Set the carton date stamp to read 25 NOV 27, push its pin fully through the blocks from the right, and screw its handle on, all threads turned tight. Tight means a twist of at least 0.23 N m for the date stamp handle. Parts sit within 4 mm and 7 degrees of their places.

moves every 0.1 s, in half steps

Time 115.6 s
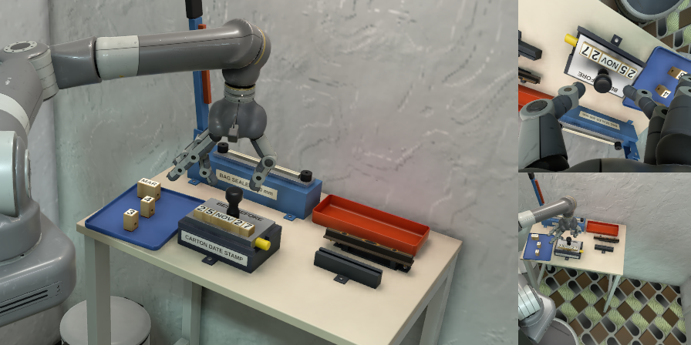C528 R501689597500600500401500513063t500455676i530619662m500542678r470620662e405638587

R489438487r500505495
R484436479r500503497
R478440472i500502498r500503497
R473448470
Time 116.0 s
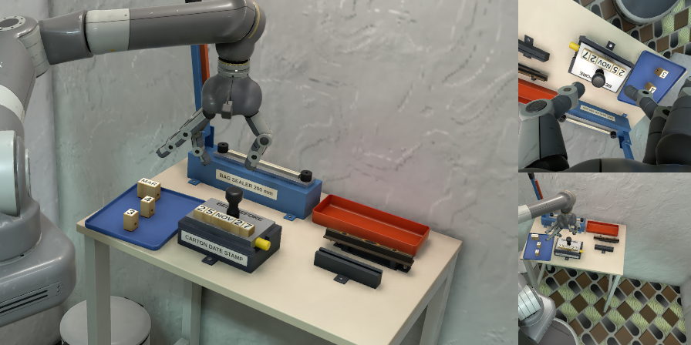C528 R497676592500600501401500513066t500455676i530623658m500543678r470617663e401626586

R475462470i500501499r500503497
R480476474i500503497
R489488485r500505496
hold
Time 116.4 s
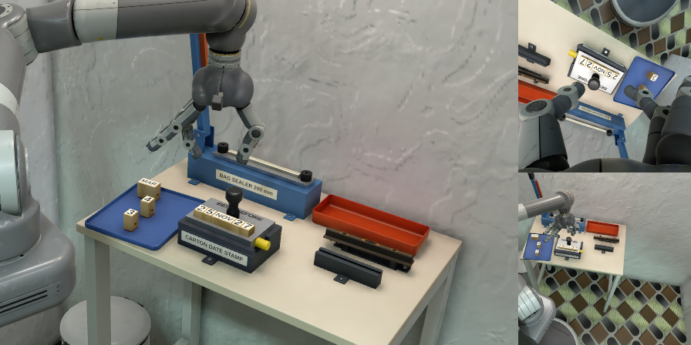C528 R494671588500600500401500513066t500455676i530622659m500543678r470617664e397621585

hold
Rr500505496
Rr500505496
hold
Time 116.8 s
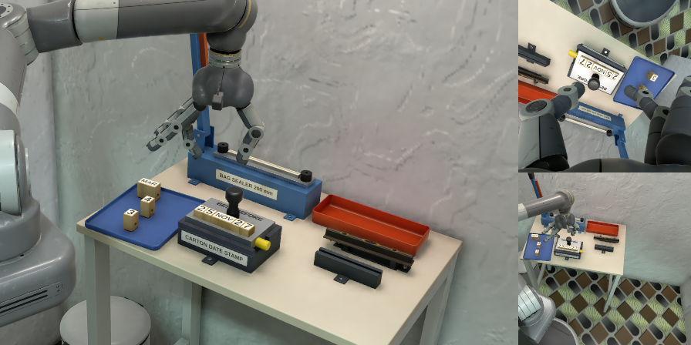C528 R494671588500600500401500513066t500455676i530622659m500543678r470623658e397621585

hold
hold
Rr500502498
hold
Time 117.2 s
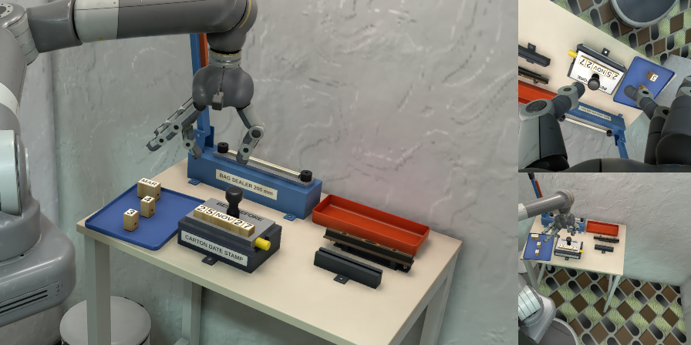C528 R494671588500600500401500513066t500455676i530622659m500543678r470623659e397621585

hold
Rr500503497
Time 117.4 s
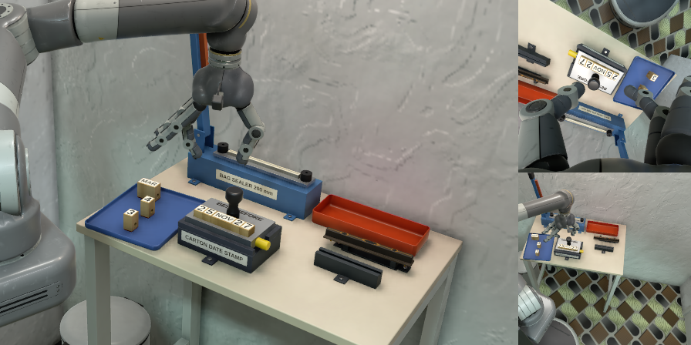C528 R494671588500600500401500513066t500455676i530622659m500543678r470623659e397621585

done
